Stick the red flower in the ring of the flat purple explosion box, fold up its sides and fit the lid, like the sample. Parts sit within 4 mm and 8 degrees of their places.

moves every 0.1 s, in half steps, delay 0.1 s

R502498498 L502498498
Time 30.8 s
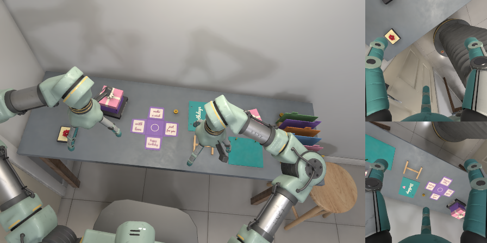C564 R540717332500600500401500516142t500418647i571541647m429541647e600677302 L449702337500600500599500484142t500582647i571459647m429459647e385665317

B502496503
B508487509
R502498498 B516474519
B523462528
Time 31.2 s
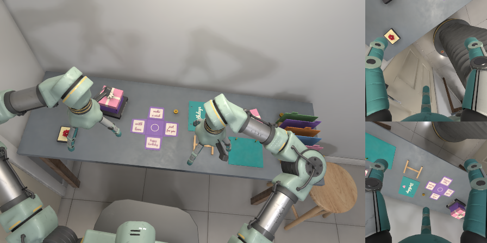C564 R541717335501600500401501513142t500418647i571541647m429541647e604677307 L450702337501600500599499487142t500582647i571459647m429459647e388665317

B529453535
B534447539
B536445541
B534447540
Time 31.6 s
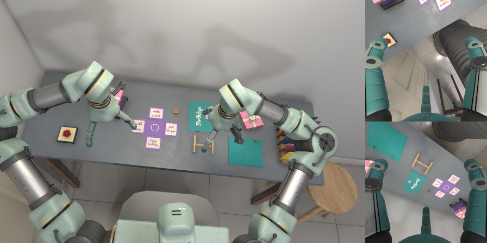C564 R554717350500600500400500503142t500418647i571541647m429541647e617677328 L463702343500600500600500497142t500582647i571459647m429459647e402665316

L493498495 B530453536
B524461530
B517472521
B509485511
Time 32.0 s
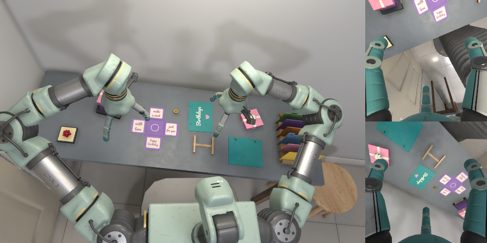C564 R561717363500600499400500495142t500418647i571541647m429541647e625677346 L471702349500600500600500506142t500582647i571459647m429459647e412665315

hold
hold
hold
hold
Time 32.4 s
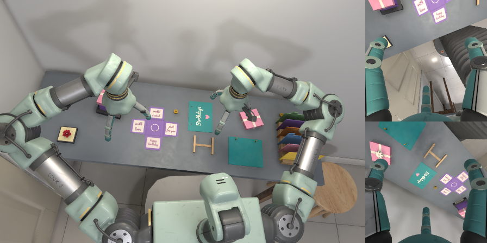C564 R560717363500600500400500494142t500418647i571541647m429541647e626677348 L470702348500600500600500506142t500582647i571459647m429459647e412665315

hold
hold
hold
hold
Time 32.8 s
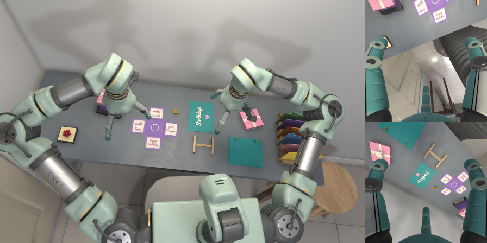C564 R561717364500600500400500494142t500418647i571541647m429541647e626677348 L471702349500600500600500506142t500582647i571459647m429459647e413665316

hold
hold
hold
hold
hold
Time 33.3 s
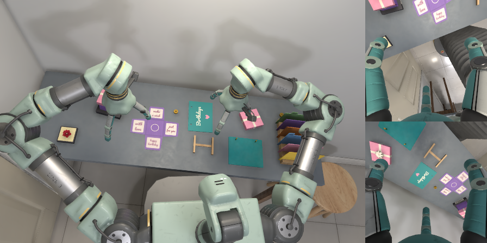C564 R560717364500600500400500494142t500418647i571541647m429541647e626677348 L471702349500600500600500506142t500582647i571459647m429459647e413665316

hold
L502498498
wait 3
Rt500502501i499500500m501500500
Rt500524508i489495505m510494505
Rt500557510i469485510m529483510
Rt500585498i457479510m541476510
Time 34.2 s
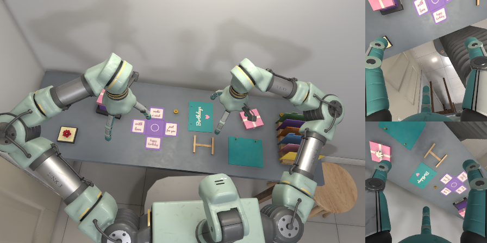C564 R560717364500600500400500494101t500454657i555534654m444532653e626677348 L471702349500600500600500506142t500582647i571459647m429459647e413665316

Rt500591477i457479505m542475505
Rt500560476i465482500m534480500
Ri479489498
Rt500509493i493496499m507496499
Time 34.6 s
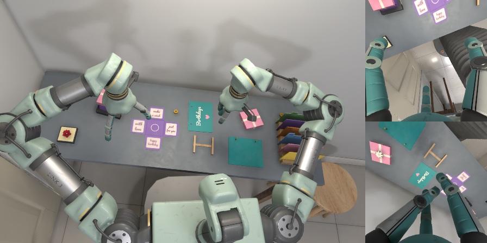C564 R560717364500600500400500494032t500528635i517515656m481511656e626677348 L471702349500600500600500506142t500582647i571459647m429459647e413665316

Rt500498501i493495495m506496495
Rt500487508i496495482m505497482
Rt500475513i500496463m505497464
Rt500472513i506500458m497502461
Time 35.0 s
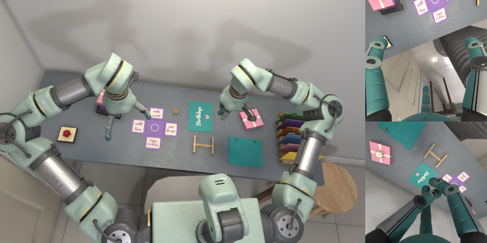C564 R560717364500600500400500494014t500520638i512505633m489504633e626677348 L471702349500600500600500506142t500582647i571459647m429459647e413665316

Rt500481508i508503469m493505470
Rt500485507i499502483m497505481
Rt500496501i503502497m497503494
Rt500498500i502501498m498502498
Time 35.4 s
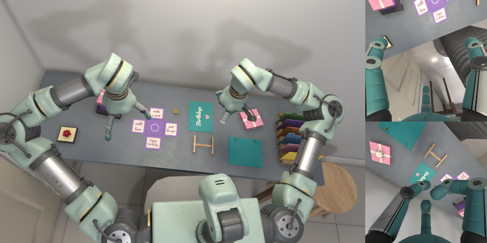C564 R560717364500600500400500494009t500501647i515509610m484509609e626677348 L471702349500600500600500506142t500582647i571459647m429459647e413665316

R497506505500500502500m499501499 L498500498500494500500t500494500i495503500m505503500
R486528523500500510500 L490506500500476500500t500488500i489506500m511506500
R472556546499502516500 L478518502500454500500t500488500i490506500m510506500
R456586569498502523500 L457538508500430500500t500491500i491505500m509505500
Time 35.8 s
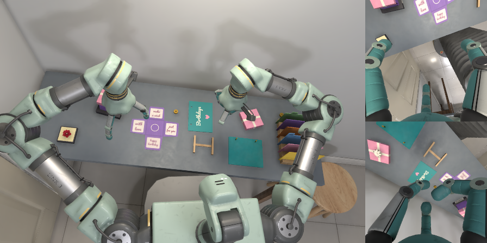C564 R559721367496600500400496494010t500500647i517509608m483510608e626680349 L470703349500600500599500516127t500571647i562464647m438464647e412666315

R447606585499502527500 L437556512500414500500t500494500i491506500m510505500
R441620595501502526500 L417570516500404500500t500495500i490506500m510506500
R439626595501502526500 L408580517500400500500t500495500i490506500m509506500
R442628592501502526500 L401586517500400502500t500493500i490505500m509506500
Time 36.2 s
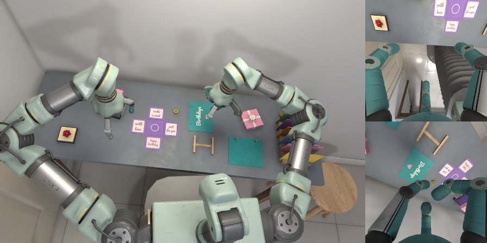C564 R549738381483598499402483496010t500500647i517509608m483510608e621697352 L458714351501600500580500561105t500564647i551471647m449471647e405675310

R447624583501502524500 L398590519500400502500t500493500i490505500m510506500
R460610567502502522500 L396592520500400502500t500492500i490506500m510505500
R472588546501502518500 L396594520500400500500t500492499i490506496m510506496
R486554523 L394596520500400500500t500491500i490506492m510506492
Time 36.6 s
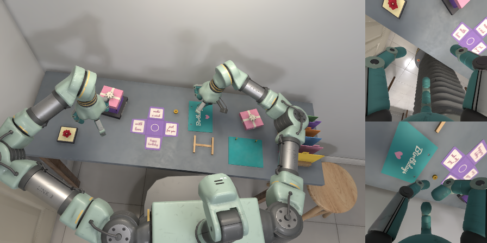C564 R541757393471596498404471497010t500500647i517509608m483510608e615711353 L442729355500600500536500593082t500555647i539477646m460477646e398686302

R496524509 L396596520500400502500t500491500i490506489m510506489
L396596520500400502500t500490498i491505489m509505489
L398596519500400502500t500488492i496502494m504502494
L400596519500400502500t500488489i497502496m503501496
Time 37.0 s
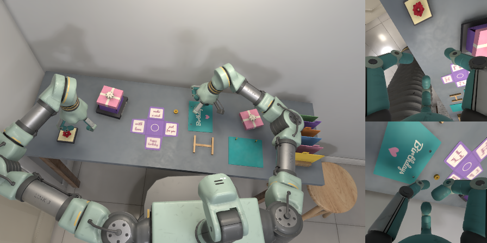C564 R541760394468595499405468497010t500500647i517509608m483510608e615714353 L425744358500600500482500598055t500542644i528484634m472484634e394695296

L404596518500400502500t500488490i500500499m501500500
L414592516500402502500t500488497i491505495m509505495
L427584514500408502500t500501501i499500500m501500500
L449566510500422502500t500501498m499500500
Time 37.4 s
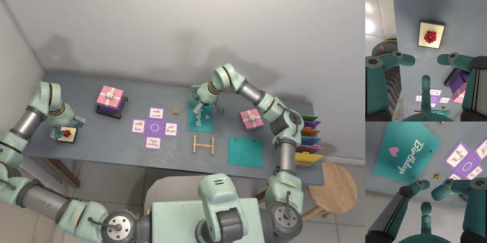C564 R540760394468595499405468497010t500500647i517509608m483510608e615714353 L410760361500600499434501575039t500529637i523487631m477486631e393702293

L469546506502440502500t500499497i499501500m501501500
L486526503502464502500t500500498i502499501m498499501
L496510499t500500498
hold
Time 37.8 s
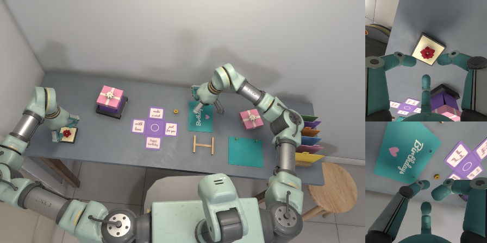C564 R541760394468595499405468497010t500500647i517509608m483510608e615714353 L406766363500600500416500555044t500531634i525485632m475485633e393705293

R502498498
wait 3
L504496497
R503496495 L506494497
L506492497
hold
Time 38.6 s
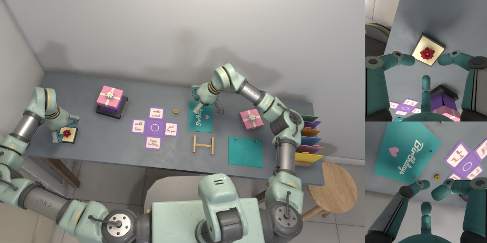C564 R540760394468595499405468497010t500500647i517509608m483510608e615714353 L406766362500600500416500555046t500531633i526485633m474485633e393705293

R504496497
hold
hold
L500522500
L500548502
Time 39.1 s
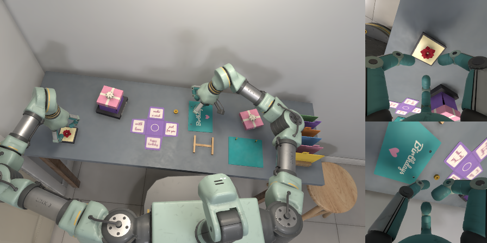C564 R541760394468595499405468497010t500500647i517509608m483510608e615714353 L406766362500600500416500555046t500531633i526485633m474485633e393705293

L498568502498500498500
L498570502
L498558502
L500544500
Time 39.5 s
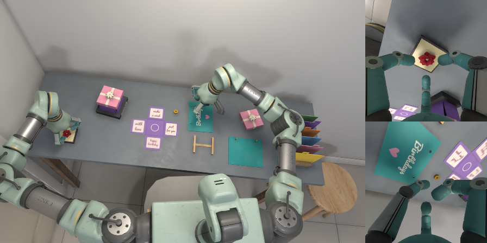C564 R541760394468595499405468497010t500500647i517509608m483510608e615714353 L406776363500600499416501555046t500531633i526485633m474485633e394709294

L502524500
hold
Lm499500500
L502502498i501500500
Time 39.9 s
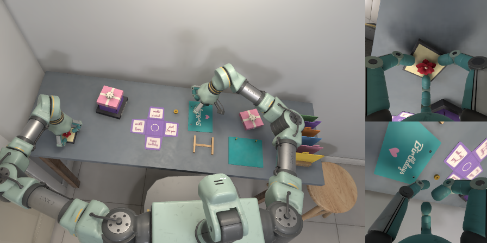C564 R541760394468595499405468497010t500500647i517509608m483510608e615714353 L405780363500600499416501555045t500531632i526485633m474485632e395710294

Lt500499500
hold
Lt500496500i496502500m504502500
L504498497
hold
Lt500495501i496502501m503502501
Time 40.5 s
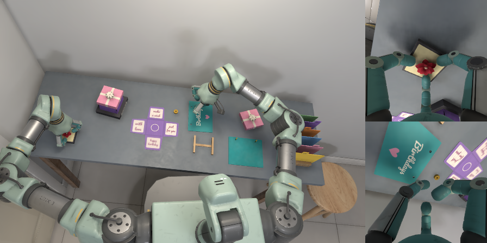C564 R541760394468595499405468497010t500500647i517509608m483510608e615714353 L405780363500600499416501555039t500528632i524486632m476486632e395710294

Li496502501m503502501
L501496496m504502501
Lt500497500i496503500m504502500
Lt500502500i496503500m504503500
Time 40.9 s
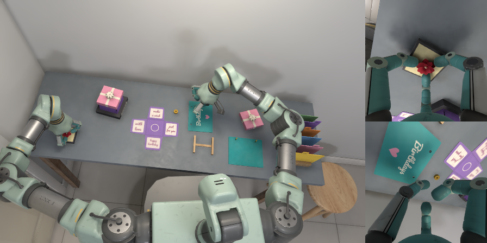C564 R541760394468595499405468497010t500500647i517509608m483510608e615714353 L406780363500600499416501555031t500524633i520488633m480488633e395710294

L502498498t500500499i498501499m502501499
Lt500498498i496502497m504503497
Li496502497
hold
Lt500497499i496502498m505502498
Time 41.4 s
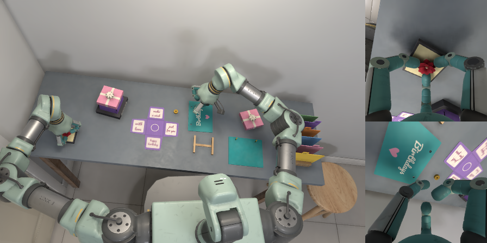C564 R541760394468595499405468497010t500500647i517509608m483510608e615714353 L405780363500600499416501555028t500524632i518489632m481490632e395710294

hold
Li497502499m503502499
Lt500498500i498501500m502501500
L502496498
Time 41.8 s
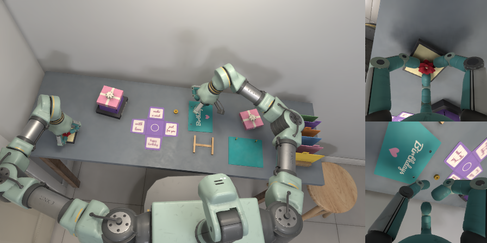C564 R541760394468595499405468497010t500500647i517509608m483510608e615714353 L406780363500600499416501555028t500523632i518489632m482490632e395710294

hold
Li497502499m503501499
L502496498
L502494498
hold
L502490500
L502486500
L504478499
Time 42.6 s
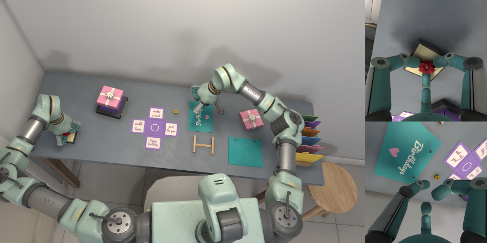C564 R541760394468595499405468497010t500500647i517509608m483510608e615714353 L405779363500600499416501555027t500523632i518490633m482490632e395710294

L510464498
L522448500t500498499m502501499
L552434504
L585428508
